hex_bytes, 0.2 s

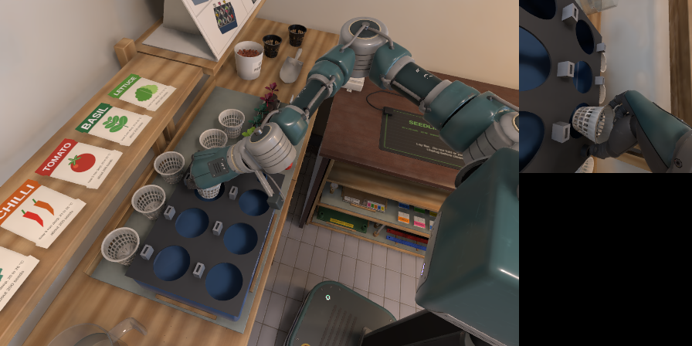R -97 569 401, -25 78 57, -89 3 -45, 48, tips 15 2 125, 15 87 125, 6 44 68, -10 41 61, -22 40 55. Base. Camera 731, 4 81 59, 100 -5 0

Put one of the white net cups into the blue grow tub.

8B480A8E580D7FE7F6A76800800800800800800800800800800800800800800800800800800
